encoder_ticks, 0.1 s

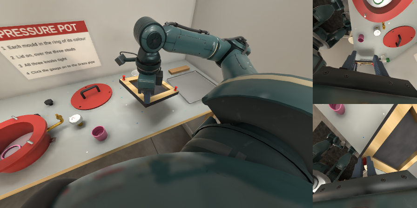R joints 84 64 -66 134 98 -101 24, 329 -224 180, 7 5 -100, 72 -70 2, 12. L joints 119 35 -110 69 -35 88 -81, 514 146 297, -17 -52 -84, 92 -39 5, 50. Torso joints 387. Base. Head -42 47. Camera 89 -53 464, 51 -46 -73, -67 -74 0
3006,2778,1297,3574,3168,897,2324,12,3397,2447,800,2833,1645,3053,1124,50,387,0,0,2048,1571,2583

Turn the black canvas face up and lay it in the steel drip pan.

3044,2719,1299,3573,3169,905,2254,0,3361,2435,766,2754,1746,3060,1236,50,386,0,0,2048,1571,2583
